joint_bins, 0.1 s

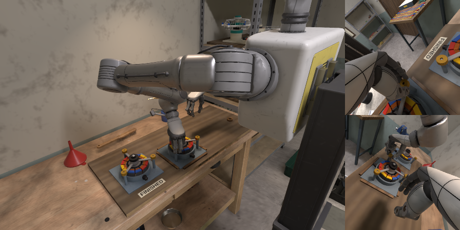R joints 66 61 -90 123 76 -32 -10, 513 -117 171, 0 0 -100, 9 100 0, 40, tips 14 22 134, 25 79 136, 6 79 135, -11 44 71. L joints 78 37 -103 113 107 -76 -119, 418 133 104, 0 -1 -100, 93 -36 1, 16, tips 16 -34 134, 26 -66 135, 7 -67 135, -11 -46 60. Torso joints 934. Base. Camera -173 654 709, 67 -58 -47, -67 -74 -4

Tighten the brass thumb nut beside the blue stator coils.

128 128 128 128 128 128 128 98 128 128 128 128 128 128 128 128 128 128 128 128 133 121 120 134 114 120 109 3 128 128 128 128 128 128 128 128 128 128 128 128 129 128 128 128
